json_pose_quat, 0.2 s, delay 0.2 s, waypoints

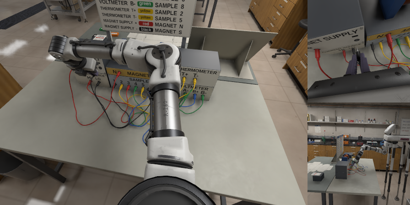R 760 420 145, 52 1 -86, 2 -100 0, 11. Base. Head 12 49. Camera 246 16 598, 65 14 -75, 21 -98 0
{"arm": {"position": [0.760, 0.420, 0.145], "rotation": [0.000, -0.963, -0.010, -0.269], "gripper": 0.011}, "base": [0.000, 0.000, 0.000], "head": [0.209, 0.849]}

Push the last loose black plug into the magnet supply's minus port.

{"arm": {"position": [0.771, 0.415, 0.145], "gripper": 0.000}, "head": [0.211, 0.847]}
